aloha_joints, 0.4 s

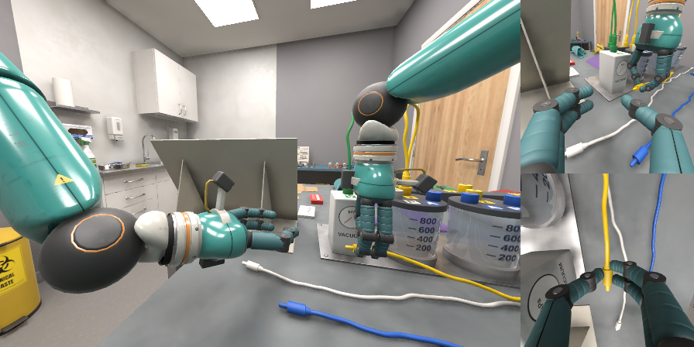R joints 112 39 -111 79 116 -63 -125, 525 -89 72, 0 0 -100, -100 3 0, 7, tips 0 -12 144, 12 11 146, -12 12 146. L joints 96 57 -124 125 -42 -59 -134, 491 61 106, 76 -62 -19, -63 -78 0, 39, tips 0 29 145, 12 -28 146, -12 -27 147. Torso joints 478. Base. Camera 198 22 242, 96 24 -14, 24 -97 0
[1.683, 1.000, -2.160, 2.183, -0.737, -1.022, -2.345, 0.31, 0.000, 0.029, 0.145, 0.012, -0.028, 0.146, -0.012, -0.027, 0.147, 1.963, 0.674, -1.935, 1.386, 2.026, -1.104, -2.187, 0.05, 0.000, -0.012, 0.144, 0.012, 0.011, 0.146, -0.012, 0.012, 0.146, 0.478, 0.000, 0.000, 0.000]

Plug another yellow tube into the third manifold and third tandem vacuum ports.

[1.674, 0.896, -2.130, 2.146, -0.729, -1.022, -2.356, 0.31, 0.000, 0.029, 0.145, 0.012, -0.028, 0.146, -0.012, -0.028, 0.147, 2.079, 0.859, -1.929, 1.453, 2.116, -1.170, -2.001, 0.00, 0.000, 0.014, 0.129, 0.012, -0.010, 0.136, -0.012, -0.009, 0.136, 0.478, 0.000, 0.000, 0.000]
